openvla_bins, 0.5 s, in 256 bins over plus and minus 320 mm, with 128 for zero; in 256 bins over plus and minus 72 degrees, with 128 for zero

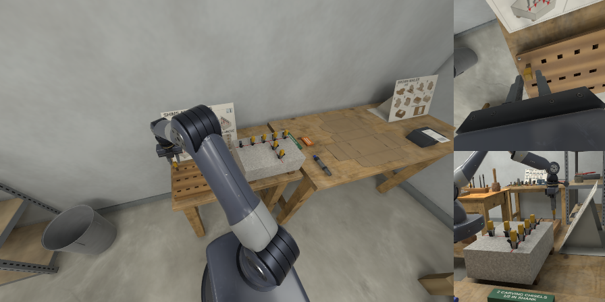R -273 54 792, -1 68 73, 96 -19 19, 28. Base. Camera 699, 0 -68 -74

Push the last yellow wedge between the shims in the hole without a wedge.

128 132 132 128 128 128 0 128 128 128
